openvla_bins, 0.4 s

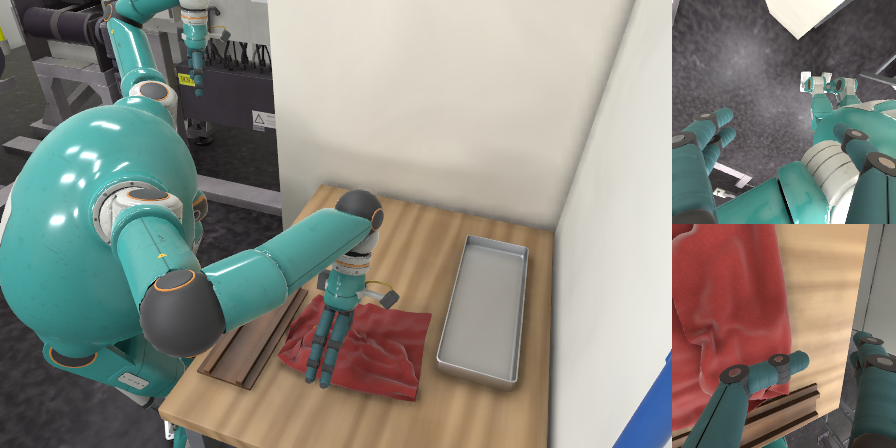R -1 207 808, -15 95 28, -32 22 -92, 48, tips 0 15 128, 12 80 145, -12 79 144. L -349 -359 1270, -10 81 57, 25 58 -78, 106, tips 0 62 145, 12 -61 146, -12 -61 146. Base. Camera 1583, 1 -80 -60

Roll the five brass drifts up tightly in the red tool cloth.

152 87 175 159 138 118 97 128 128 128 128 128 128 128 128 128 128 128 128 128 128 128 216 128 128 128 128 128 128 128 128 128 128 128 128
